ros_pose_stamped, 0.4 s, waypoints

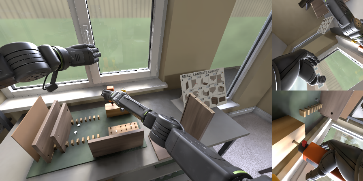R 803 -33 903, 89 -29 -36, 28 96 -9, 72, tips 13 -3 104, 18 82 105, 4 81 105, -10 82 102, -24 82 89. L 606 36 1228, 98 -6 -20, 6 100 0, 40, tips 12 -13 104, 17 -66 106, 3 -66 105, -11 -66 102, -23 -68 92. Base. Head -16 34. Camera 140 -23 1369, 80 -22 -56, -27 -96 0
right_pose: {position: {x: 0.8025, y: -0.0331, z: 0.9028}, orientation: {x: 0.090, y: 0.819, z: -0.117, w: 0.555}}
right_gripper: {position: 0.0720}
right_thumb: {thumb_x: 0.0128, thumb_y: -0.0031, thumb_z: 0.1043}
right_index: {index_x: 0.0180, index_y: 0.0822, index_z: 0.1052}
right_middle: {middle_x: 0.0039, middle_y: 0.0809, middle_z: 0.1046}
right_ring: {ring_x: -0.0104, ring_y: 0.0817, ring_z: 0.1020}
right_little: {little_x: -0.0237, little_y: 0.0821, little_z: 0.0889}
left_pose: {position: {x: 0.6062, y: 0.0363, z: 1.2280}, orientation: {x: 0.023, y: 0.775, z: -0.020, w: 0.631}}
left_gripper: {position: 0.0398}
left_thumb: {thumb_x: 0.0122, thumb_y: -0.0132, thumb_z: 0.1042}
left_index: {index_x: 0.0174, index_y: -0.0657, index_z: 0.1056}
left_middle: {middle_x: 0.0034, middle_y: -0.0656, middle_z: 0.1053}
left_ring: {ring_x: -0.0108, ring_y: -0.0660, ring_z: 0.1024}
left_little: {little_x: -0.0231, little_y: -0.0678, little_z: 0.0920}
base: {forward: 0.0000, left: 0.0000, turn_left: 0.000}
head: {pan: -0.273, tilt: 0.592}

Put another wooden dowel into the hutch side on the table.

right_pose: {position: {x: 0.7921, y: -0.0319, z: 0.9021}, orientation: {x: 0.090, y: 0.819, z: -0.116, w: 0.555}}
right_gripper: {position: 0.0732}
right_thumb: {thumb_x: 0.0127, thumb_y: -0.0033, thumb_z: 0.1042}
right_index: {index_x: 0.0175, index_y: 0.0821, index_z: 0.1049}
right_middle: {middle_x: 0.0039, middle_y: 0.0811, middle_z: 0.1046}
right_ring: {ring_x: -0.0104, ring_y: 0.0813, ring_z: 0.1018}
right_little: {little_x: -0.0237, little_y: 0.0815, little_z: 0.0891}
left_pose: {position: {x: 0.6062, y: 0.0361, z: 1.2280}, orientation: {x: 0.023, y: 0.775, z: -0.019, w: 0.631}}
left_gripper: {position: 0.0400}
left_thumb: {thumb_x: 0.0123, thumb_y: -0.0127, thumb_z: 0.1042}
left_index: {index_x: 0.0175, index_y: -0.0660, index_z: 0.1054}
left_middle: {middle_x: 0.0037, middle_y: -0.0657, middle_z: 0.1053}
left_ring: {ring_x: -0.0109, ring_y: -0.0662, ring_z: 0.1024}
left_little: {little_x: -0.0232, little_y: -0.0679, little_z: 0.0920}
base: {forward: -0.0001, left: -0.0001, turn_left: 0.000}
